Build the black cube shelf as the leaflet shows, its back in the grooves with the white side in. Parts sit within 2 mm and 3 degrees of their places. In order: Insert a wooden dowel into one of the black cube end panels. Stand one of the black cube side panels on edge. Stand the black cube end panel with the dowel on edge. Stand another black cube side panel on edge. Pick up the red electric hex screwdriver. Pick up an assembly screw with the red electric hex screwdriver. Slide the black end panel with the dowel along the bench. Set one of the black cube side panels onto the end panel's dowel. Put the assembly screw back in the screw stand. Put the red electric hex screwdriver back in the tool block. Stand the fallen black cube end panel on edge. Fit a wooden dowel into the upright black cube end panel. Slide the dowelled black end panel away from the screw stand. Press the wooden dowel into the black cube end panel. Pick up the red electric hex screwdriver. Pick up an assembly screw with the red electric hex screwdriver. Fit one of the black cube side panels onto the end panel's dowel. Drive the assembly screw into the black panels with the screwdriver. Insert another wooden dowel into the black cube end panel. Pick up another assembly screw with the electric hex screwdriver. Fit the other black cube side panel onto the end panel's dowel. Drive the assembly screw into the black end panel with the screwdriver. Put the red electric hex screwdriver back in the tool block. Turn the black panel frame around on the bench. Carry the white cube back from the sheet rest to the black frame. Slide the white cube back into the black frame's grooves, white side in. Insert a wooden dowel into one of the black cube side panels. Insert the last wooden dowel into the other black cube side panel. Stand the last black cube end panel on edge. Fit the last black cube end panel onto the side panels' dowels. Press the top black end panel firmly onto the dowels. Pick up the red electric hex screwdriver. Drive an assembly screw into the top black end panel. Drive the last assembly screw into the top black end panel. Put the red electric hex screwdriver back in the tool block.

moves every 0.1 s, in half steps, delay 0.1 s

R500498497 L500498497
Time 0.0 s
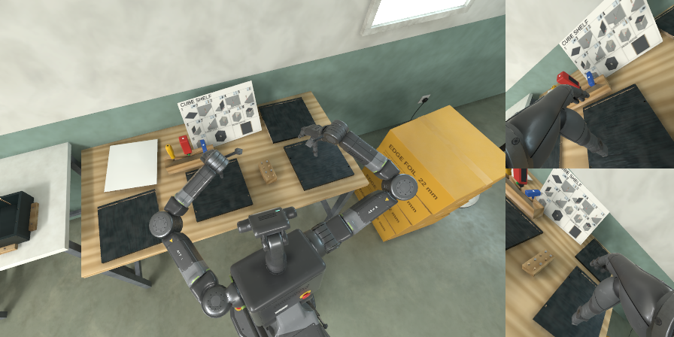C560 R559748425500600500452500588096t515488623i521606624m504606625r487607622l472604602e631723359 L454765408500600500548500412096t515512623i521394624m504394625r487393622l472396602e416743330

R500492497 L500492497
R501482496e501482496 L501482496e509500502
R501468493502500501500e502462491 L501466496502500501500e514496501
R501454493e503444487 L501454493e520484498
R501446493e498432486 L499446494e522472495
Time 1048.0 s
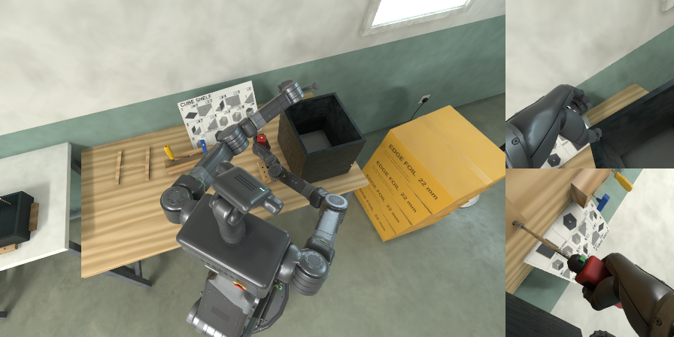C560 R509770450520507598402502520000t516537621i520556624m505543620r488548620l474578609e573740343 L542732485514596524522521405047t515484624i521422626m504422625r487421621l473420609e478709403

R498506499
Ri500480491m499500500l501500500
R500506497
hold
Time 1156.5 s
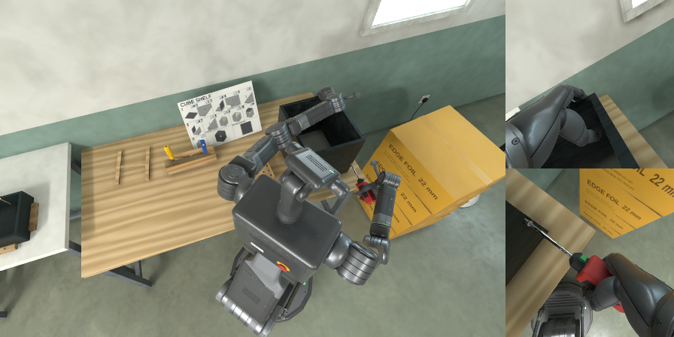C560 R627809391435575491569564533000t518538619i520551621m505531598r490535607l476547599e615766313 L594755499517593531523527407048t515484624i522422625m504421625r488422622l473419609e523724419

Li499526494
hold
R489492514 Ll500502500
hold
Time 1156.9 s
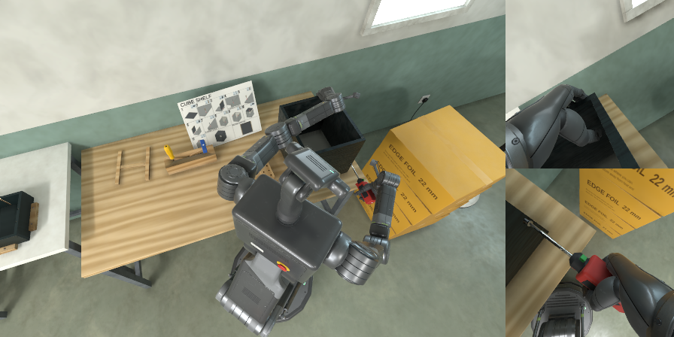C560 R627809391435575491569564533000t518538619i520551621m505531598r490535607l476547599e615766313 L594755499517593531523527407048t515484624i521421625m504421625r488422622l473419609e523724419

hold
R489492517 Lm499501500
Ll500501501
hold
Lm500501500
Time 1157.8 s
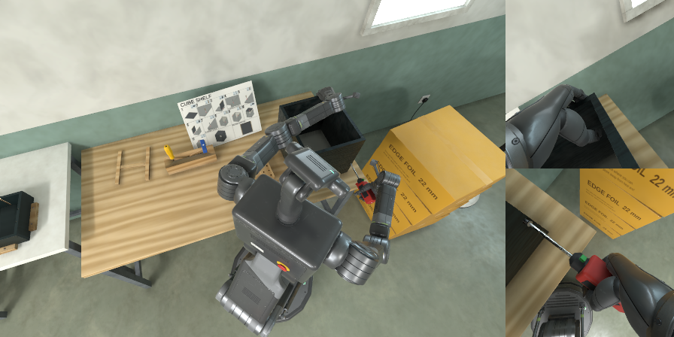C560 R627809392435575491569564533000t518538619i520551621m505531598r490535607l476547599e615766313 L594755500517594531522527406048t515484624i520421625m503421625r488422622l472418610e523724419

R487492516 Ll501503500
hold
R489490517
hold
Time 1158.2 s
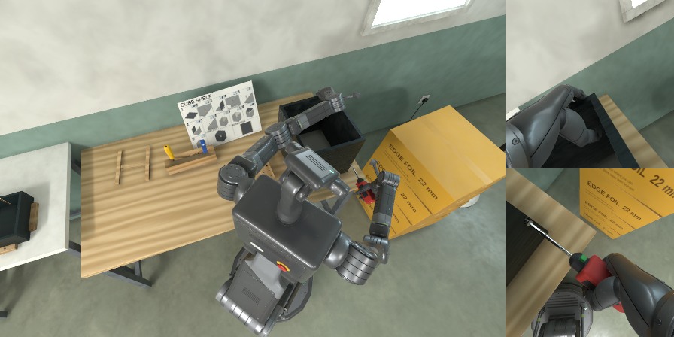C560 R627809392435575491569564533000t518538619i520551621m505531598r490535607l476547599e615766313 L594755500517594531522527406048t515484624i520421625m504421625r488422622l472419609e523724419

hold
Ll501502500
Li500528493
Lm500502500
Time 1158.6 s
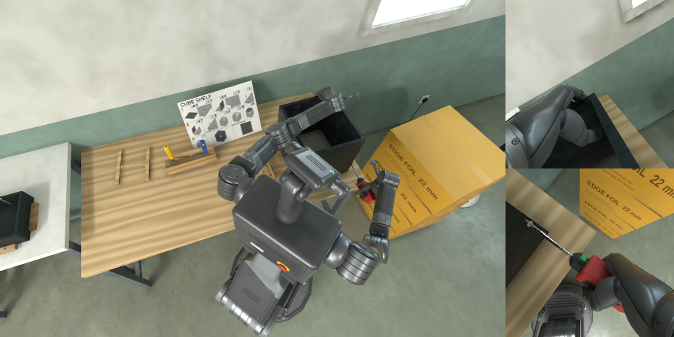C560 R627809392435575491569564533000t518538619i520551621m505531598r490535607l476547599e615766313 L593755500517593531523527406048t515484624i520421625m504421625r488422622l472419609e523724419

hold
hold
Li500528493
Lm500501499
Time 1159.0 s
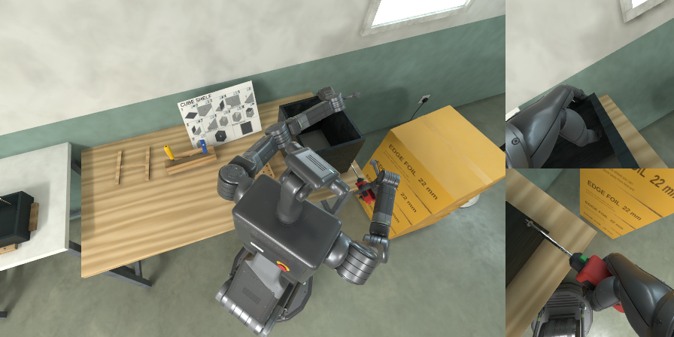C560 R627809392435575491569564533000t518538619i520551621m505531598r490535607l476547599e615766313 L593755500517593531523527406048t515484624i520421625m504422626r488422622l472420609e523724419

Ll501501500
Li500528493
hold
Lm499502500
hold
Ll500501500
hold
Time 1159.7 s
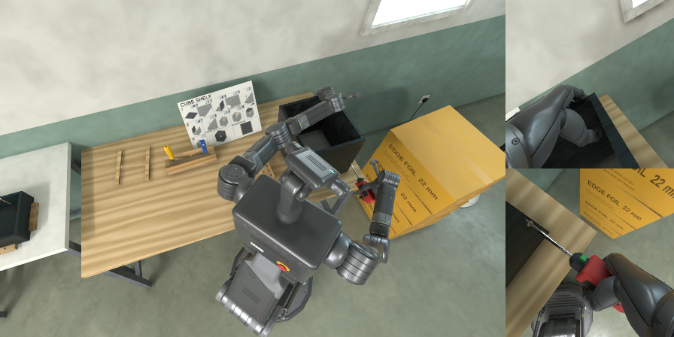C560 R627809392435575491569564533000t518538619i520551621m505531598r490535607l476547599e615766314 L593755500517593531523527407048t515484624i521421625m503422625r488422622l473419609e523724419

hold
Lm501501500
Li500529493
hold
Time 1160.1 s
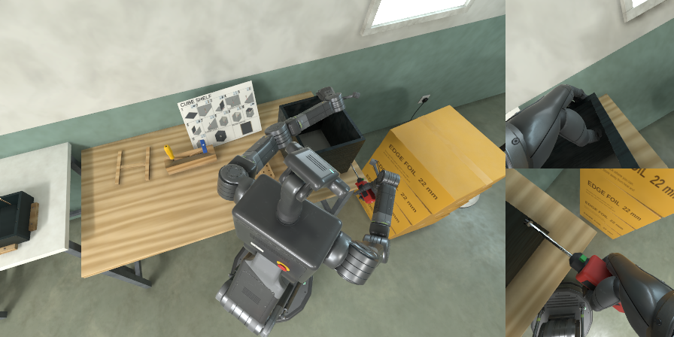C560 R627809392435575491569564533000t518538619i520551621m505531598r490535607l476547599e615766314 L593755500517593531523527407048t515484624i521421625m504422625r488422622l473419609e523724419

hold
hold
R490492512 Li498529492
L518500478m500502499
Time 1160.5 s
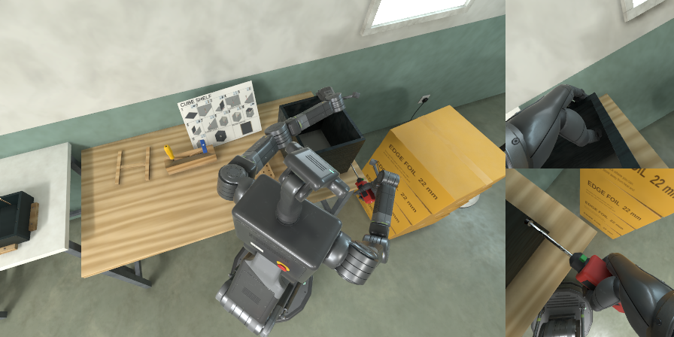C560 R627809392435576491570564533000t518538619i520551621m505531598r490535607l476547599e615766313 L593755500517593531523527407048t515484624i522421625m504422625r488422622l473419609e523724419

Ll499500501
hold
hold
Ll500502500
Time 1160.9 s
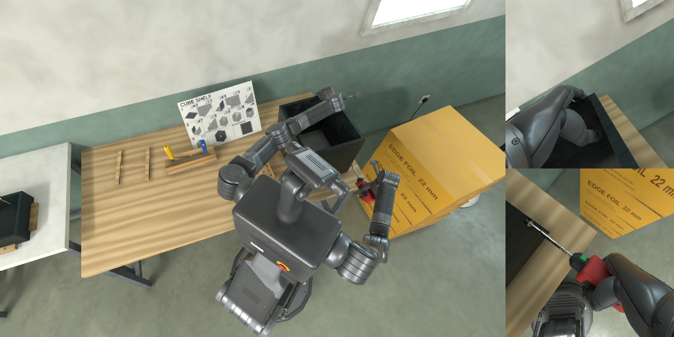C560 R627809392435575491569564533000t518538619i520551621m505531598r490535607l476547599e615766314 L593755500517593531523527407048t515484624i521421625m504422625r488422622l472418609e523724419

hold
Lm500501500l500502500
Ll500502500
R490492512
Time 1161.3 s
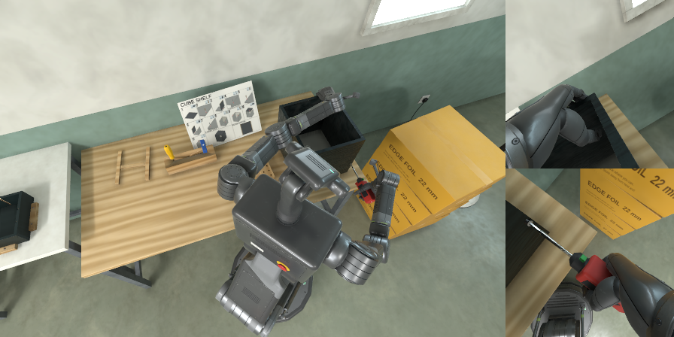C560 R627809392435576491569564534000t518538619i520551621m505531598r490535607l476547599e615766313 L594755500517594531523527406048t515484624i521422625m504422625r488422622l472419609e523724419

hold
hold
R490492512 Ll501501500
Lm499501500
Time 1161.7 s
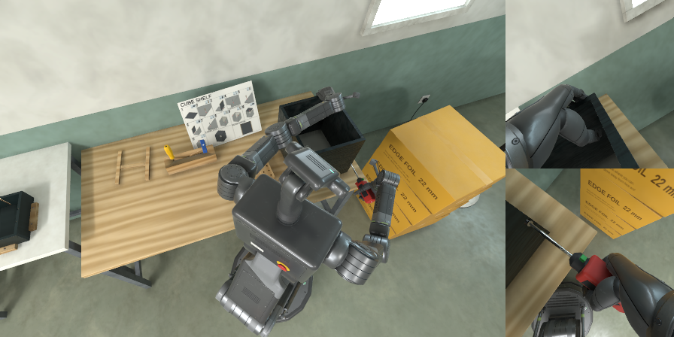C560 R627809392435575491569564533000t518538619i520551621m505531598r490535607l476547599e615766314 L594755500517593531523527406048t515484624i521422625m504422625r488422622l472419609e523724419

hold
Lm500501500
Ll500501501
R489492514
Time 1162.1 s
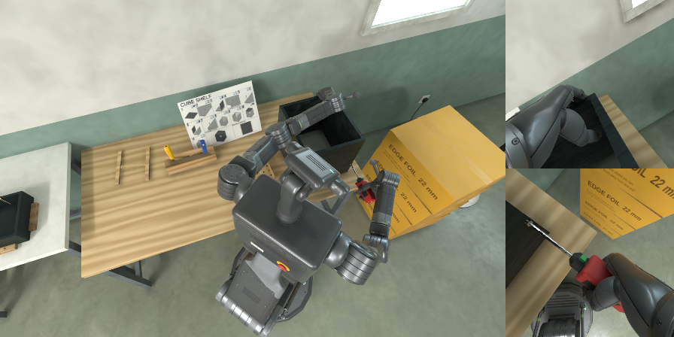C560 R627809392435576491569564533000t518538619i520551621m505531598r490535607l476547599e615766314 L594755500517593531523527406048t515484624i521422625m504422625r488422622l473419609e523724419

hold
hold
hold
hold
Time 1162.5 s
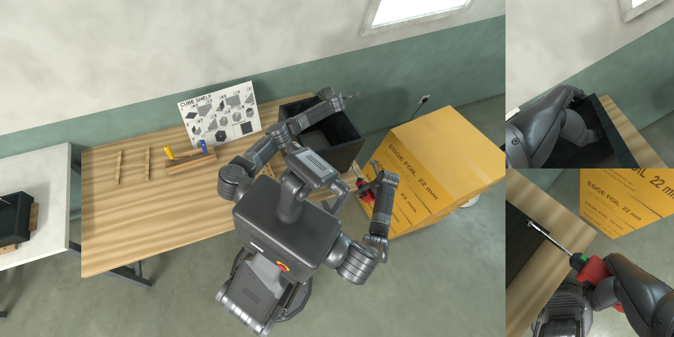C560 R627809393435576491570564533000t518538619i520551621m505531598r490535607l476547599e615766314 L593755500517594531523527406048t515484624i521422625m504422625r488422622l472418610e523724419

Ll500502500
hold
Ll500503500
hold
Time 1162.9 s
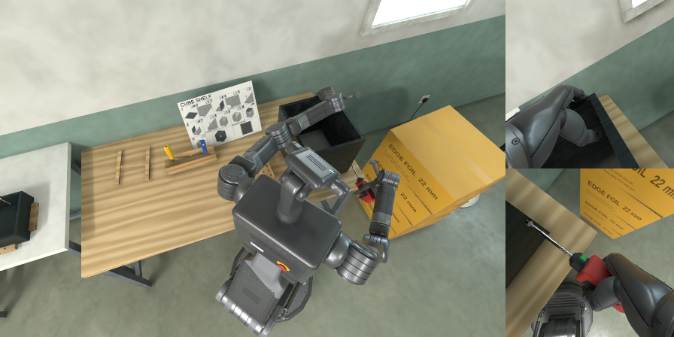C560 R627809393435575491569564533000t518538619i520551621m505531598r490535607l476547599e615766314 L594755500517594531523527406048t515484624i521422625m504422625r488422622l472419609e523724419

Ll501502500
hold
R489492514 Lm501501500
hold
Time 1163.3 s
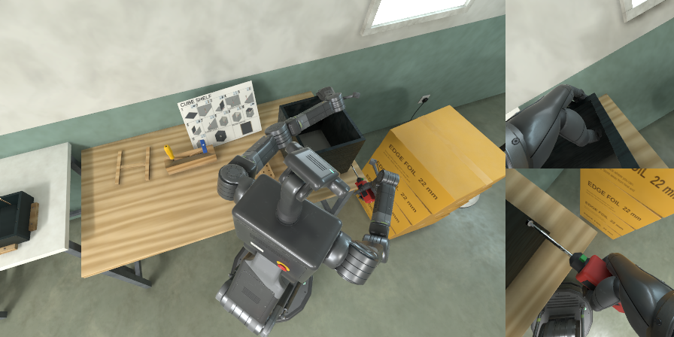C560 R627809393435576491570564533000t518538619i520551621m505531598r490535607l476547599e615766314 L594755500517594531523527406048t515484624i521422625m504422625r488422622l473420609e523724419

Ll500501500
hold
hold
Lm500501500
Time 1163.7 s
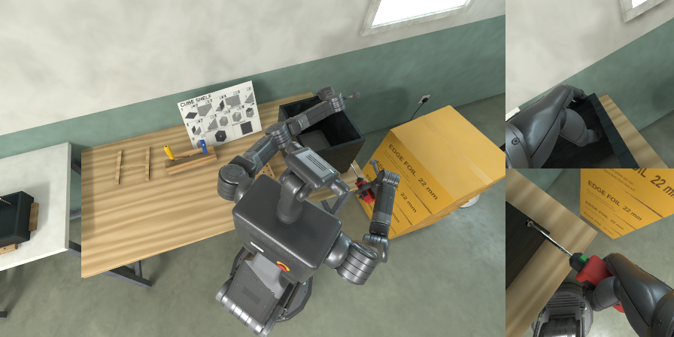C560 R627809393435575491569564533000t518538619i520551621m505531598r490535607l476547599e615766314 L594755500517593531523527406048t515484624i521422625m505422625r488422622l473420609e523724419

Li500529493
hold
Li499529493m499501500l500501500
hold
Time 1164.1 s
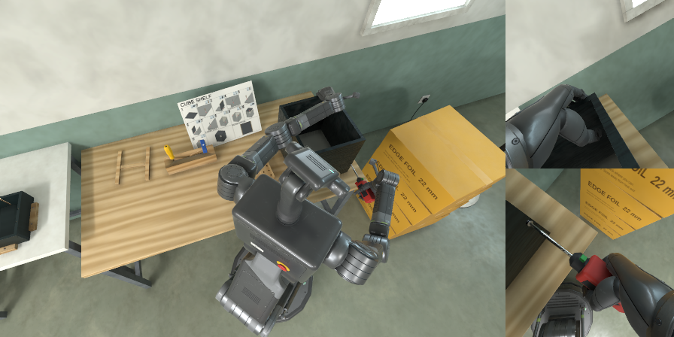C560 R627809393435576491570564534000t518538619i520551621m505531598r490535607l476547599e615766314 L593755500517593531523527407048t515484624i522422625m505422626r488422622l473420609e523724419

hold
Lm500501499
R490492512
Ll500501500
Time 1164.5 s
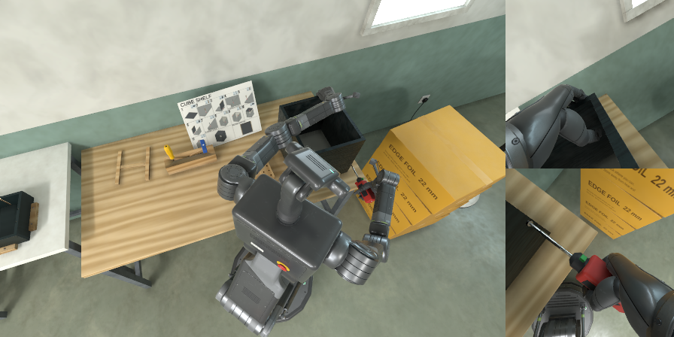C560 R627809393435575491569564533000t518538619i520551621m505531598r490535607l476547599e615766314 L594755500517593531523527406048t515484624i521421625m504422625r488422622l473420609e523724419

Ll500500501
hold
R489492514 Ll500501500
hold
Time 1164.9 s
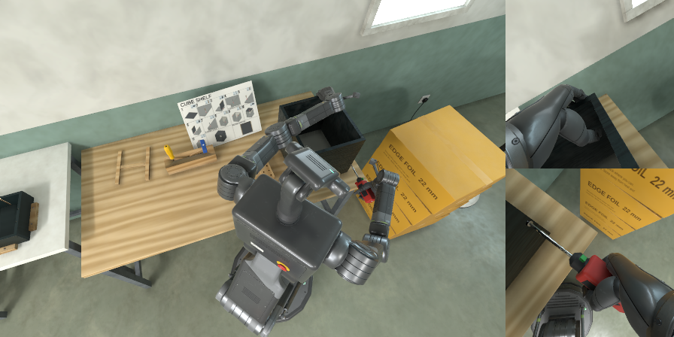C560 R627809393435576491570564533000t518538619i520551621m505531598r490535607l476547599e615766314 L594755500517593531523527406048t515484624i521422625m504422625r488422622l472418610e523724419

hold
hold
Li500529492m501501500
hold
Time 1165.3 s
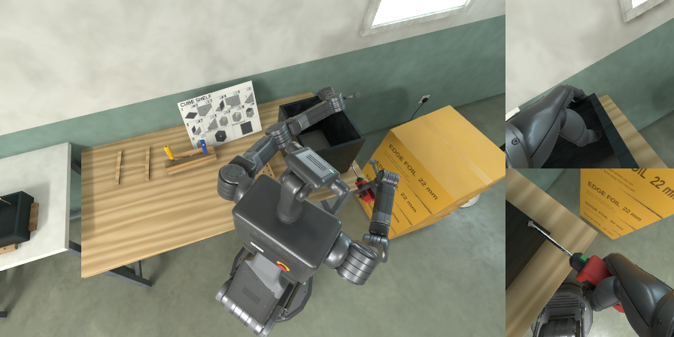C560 R627809393435576491570563533000t518538619i520551621m505531598r490535607l476547599e615766314 L594755500517593531523527406048t515484624i521421625m504422625r488422622l472419609e523724419

hold
R489492514
hold
Ll501501500
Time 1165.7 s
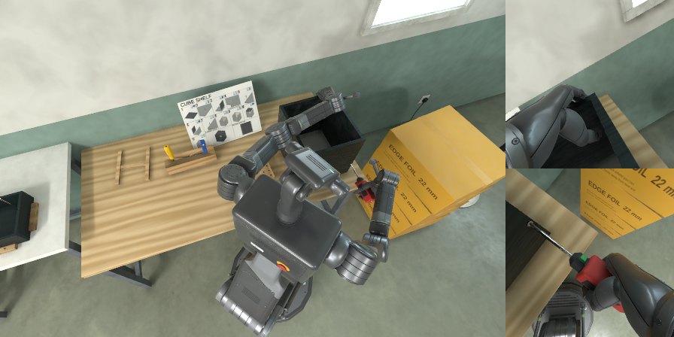C560 R627809393435575491569564533000t518538619i520551621m505531598r490535607l476547599e615765314 L593755500517593531523527407048t515484624i521422625m505422625r488422622l472419609e523724419

hold
Lm499501500
hold
Ll500501501
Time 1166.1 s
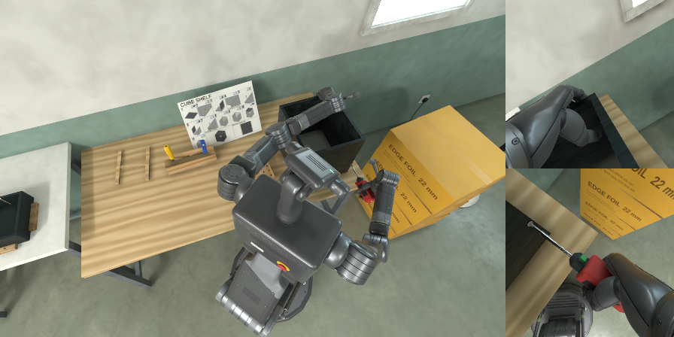C560 R627809393435576491570564534000t518538619i520551621m505531598r490535607l476547599e615765314 L594755500517593531523527407048t515484624i521422625m504422625r488422622l473419609e523724419

Ll499501501
hold
hold
Rl505491493
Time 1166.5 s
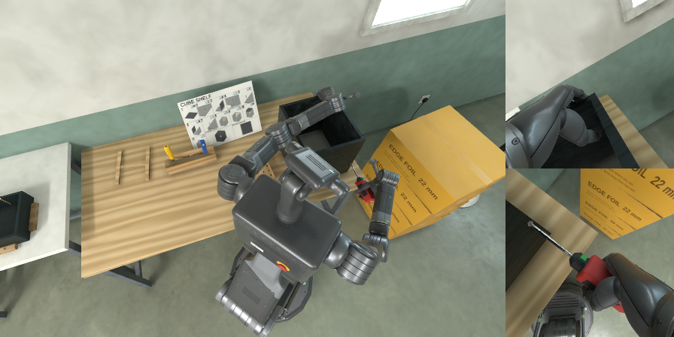C560 R626809393435575491569564533000t518538619i520551621m505531598r490535607l476547599e615766314 L593755500517594531523527406048t515484624i521422625m504422625r488422622l472418610e523724419

Rl505490493 Ll500502500
Rl505490492
Lm501501501
hold
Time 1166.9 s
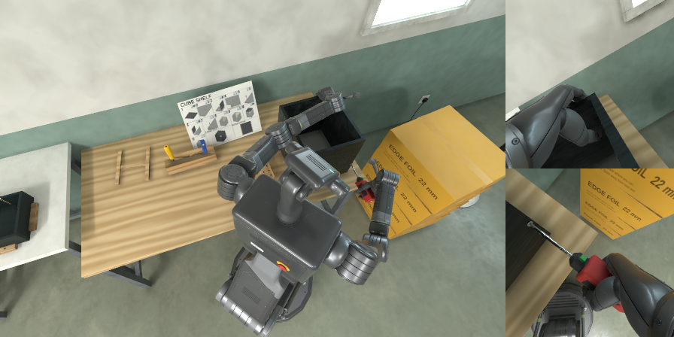C560 R627809393435576491570564533000t518538619i520551621m505531598r490535607l475546598e615765314 L593755500517594531523527406048t515484624i521422625m504422625r488422622l472419609e523724419

hold
hold
Lm500500499
hold
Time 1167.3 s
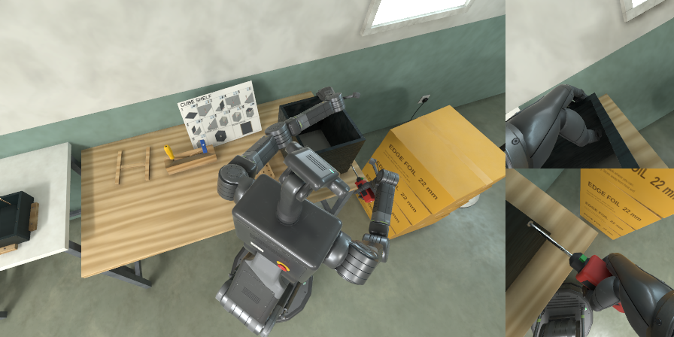C560 R626809393435576491570563533000t518538619i520551621m505531598r490535607l475545597e615766314 L593755500517594531523527406048t515484624i521422625m505422626r488422622l472419609e523724419

hold
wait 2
R490492512 Ll500501500
hold
hold
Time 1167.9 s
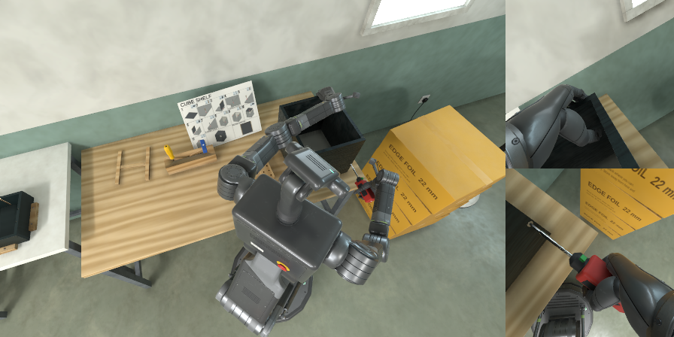C560 R626809393435576491570563533000t518538619i520551621m505531598r490535607l475545597e615765314 L594755500517594531523527406048t515484624i521422625m504422625r488422622l472419609e523724419

hold
R489492514 Lm499500500
Li499528493
hold
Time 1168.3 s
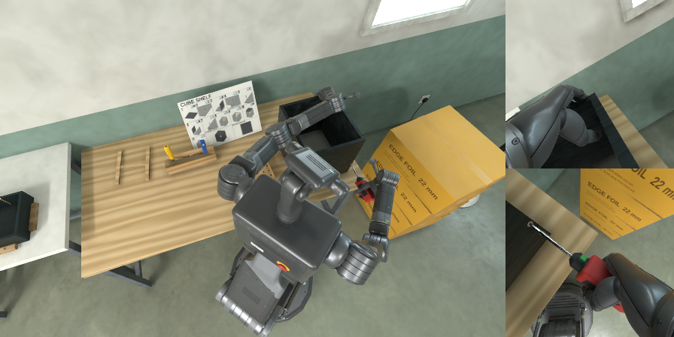C560 R627809393435576491570563533000t518538619i520551621m505531598r490535607l475545597e615765314 L594755500517593531523527407048t515484624i521422625m504421625r488422622l473419609e523724419

hold
Ll500502500
hold
hold
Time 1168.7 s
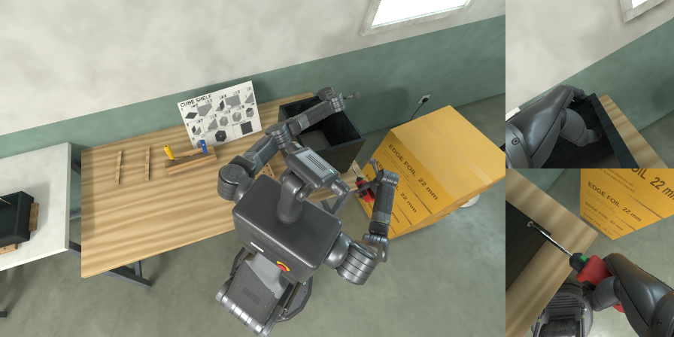C560 R626809394435576491570563533000t518538619i520551621m505531598r490535607l475545597e615765314 L594755500517593531523527406048t515484624i521422625m504421625r488422622l473419609e523724419

R489490514 Ll500501500
hold
hold
hold
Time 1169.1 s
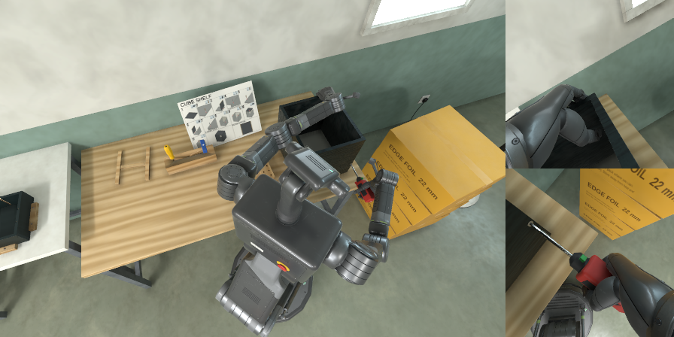C560 R626808394436576491570563533000t518538619i520551621m505531598r490535607l475545597e615766314 L594755500517593531523527406048t515484624i521422625m504421625r488422622l473420609e523724419

Ll499500500
Ll499500500
Ll500500501
Li499529493l501500500
R490492512498494506500
R491494511497494503500 L514500483
R492494509499494502500 L511498486m501500500l500501500
R494494508500494500500 L509498489
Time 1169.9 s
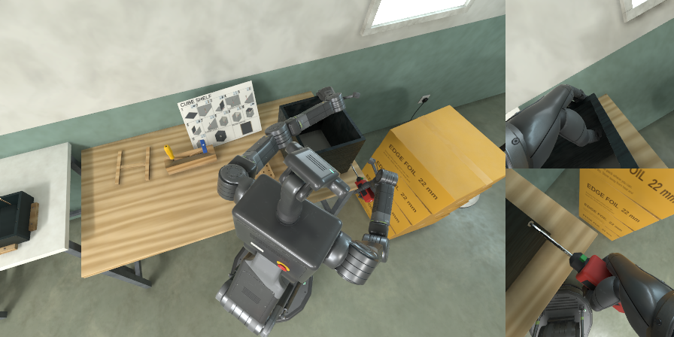C560 R627809394437577491571562533000t518538619i520551621m505531598r490535607l475545597e615766314 L594755500517593531523527406048t515484624i520422625m504421625r488422622l473419609e523724419

R495494506500496497500 L508498491
R496494505498496496500 L506496492
R497494503499496494500 L506496492i501525493
R499494502501496493500 L505496494i501523493
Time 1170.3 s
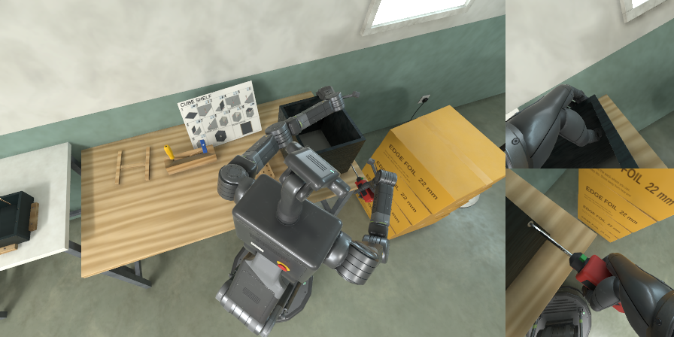C560 R627809394439579492573559534000t519538619i520551621m505531598r490535607l475545597e615766313 L593755501517593531522527406046t515484624i520427625m504421625r488422622l472420609e523723419

R500496500502496491500 L504494495i500520493
R501496498502496488500 L504494495i499518494
R504496495502496491500 L504492495i499515495
R503496490 L501492496i500512497
